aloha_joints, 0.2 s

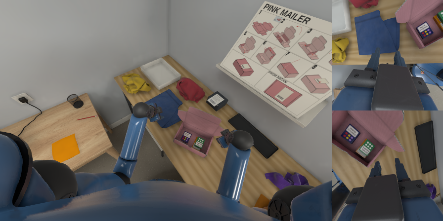R joints 12 -15 136 1 -98 -42, 394 -279 208, 40 -7 -92, 45 -85 26, 42. L joints -12 1 119 10 -88 -55, 517 81 218, 48 -29 -83, -85 -40 -35, 42. Torso joints 775. Base. Camera 100 7 888, 55 5 -83, 9 -100 0
[-0.209, 0.024, 2.072, 0.182, -1.534, -0.962, 0.45, 0.207, -0.265, 2.381, 0.013, -1.702, -0.730, 0.45, 0.775, 0.000, 0.000, 0.000]

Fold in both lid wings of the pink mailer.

[-0.276, 0.141, 1.940, 0.208, -1.564, -1.203, 0.45, 0.295, -0.215, 2.356, 0.089, -1.709, -1.050, 0.45, 0.775, 0.000, 0.000, 0.000]
